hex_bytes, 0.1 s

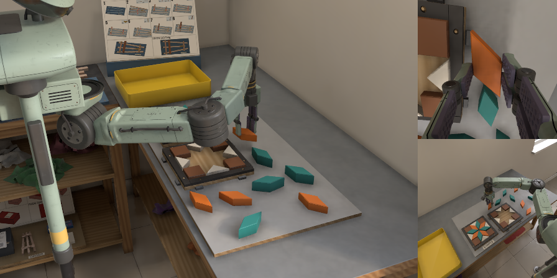R 108 796 1481, 0 100 0, 88 -1 47, 37. Base. Camera 886, -1 49 87, 100 1 0

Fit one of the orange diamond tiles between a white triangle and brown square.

81A70B7E78047F9831C37800800800
